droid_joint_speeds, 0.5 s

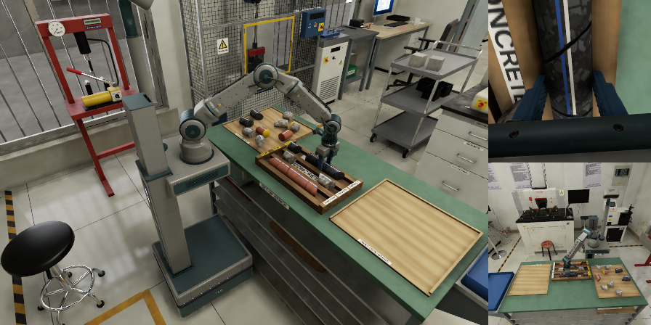R joints 24 52 -19 80 19 51 38, 553 -354 51, 0 0 -100, 100 7 0, 49. Torso joints 558. Base. Camera -337 -1059 886, 42 68 -60, 84 -54 -1

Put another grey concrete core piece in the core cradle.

[0.00, -0.01, 0.00, 0.00, -0.01, 0.02, 0.00, 0.45, 0.000, 0.000, 0.000, 0.000]
